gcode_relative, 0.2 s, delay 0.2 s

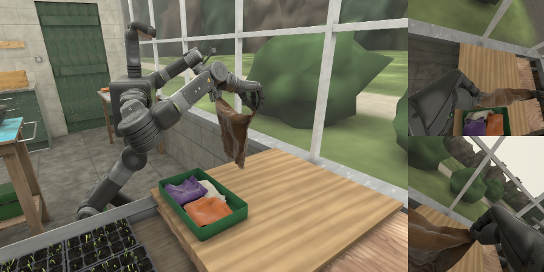R 482 -311 1146, 38 14 -91, 87 28 41, 0, tips 13 40 125, 22 50 126, 3 51 125, -12 47 122, -27 49 109. L 384 -96 1146, 9 -82 -57, -69 -46 55, 0, tips 12 -39 125, 21 -46 124, 4 -49 127, -13 -47 122, -28 -49 109. Base. Camera 203 -1178 1379, 9 93 -36, 99 -11 -4

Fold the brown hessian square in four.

T1 G91 G1 X0.0 Y0.1 Z-2.8
T2 G91 G1 X-0.9 Y0.5 Z-2.8 A5.1 B-3.6 C-1.6 S0.0
